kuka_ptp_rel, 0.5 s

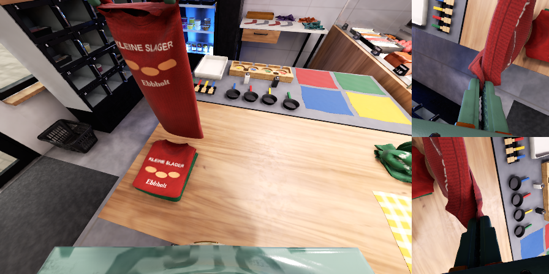R joints 145 -10 -98 56 -111 121 -55, 492 65 1323, 45 -12 -89, 86 -22 46, 3. L joints 123 40 -70 85 142 -132 -7, 534 224 1315, 43 -13 -89, -87 21 -45, 5. Torso joints 323. Base. Head 0 52. Camera 147 1 1352, 62 0 -78, 0 -100 0

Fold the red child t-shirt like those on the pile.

R: PTP_REL {A1 -2.77, A2 -3.30, A3 -1.31, A4 -11.26, A5 6.25, A6 8.24, A7 -10.48}
R: GRIP(0.0)
L: PTP_REL {A1 6.98, A2 -3.53, A3 -13.37, A4 -9.58, A5 17.97, A6 -8.62, A7 2.07}
L: GRIP(6.9)
